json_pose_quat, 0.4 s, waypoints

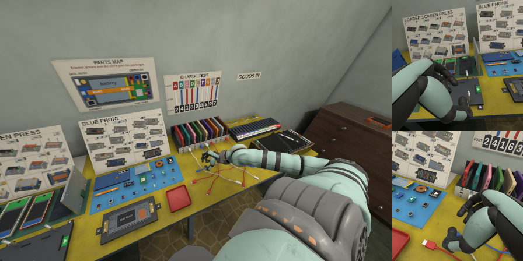R 345 -380 925, 22 53 -82, 92 -38 0, 14, tips 15 21 90, 14 58 92, 5 36 62. L 374 289 1014, 2 -57 -82, -100 -4 0, 14, tips 14 -21 90, 14 -58 92, 5 -36 62. Base. Head -43 36. Camera 83 -60 1461, 56 -55 -61, -68 -73 4
{"right": {"position": [0.345, -0.380, 0.925], "rotation": [0.168, -0.792, -0.531, -0.250], "gripper": 0.014, "thumb": [0.015, 0.021, 0.090], "index": [0.014, 0.058, 0.092], "middle": [0.005, 0.036, 0.062]}, "left": {"position": [0.374, 0.289, 1.014], "rotation": [0.209, 0.688, -0.660, 0.216], "gripper": 0.014, "thumb": [0.014, -0.021, 0.090], "index": [0.014, -0.058, 0.092], "middle": [0.005, -0.036, 0.062]}, "base": [0.000, 0.000, 0.000], "head": [-0.749, 0.622]}

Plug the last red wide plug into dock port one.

{"right": {"position": [0.346, -0.376, 0.833], "rotation": [0.169, -0.790, -0.534, -0.250], "thumb": [0.014, 0.020, 0.090], "index": [0.015, 0.057, 0.092]}, "left": {"middle": [0.005, -0.036, 0.063]}}
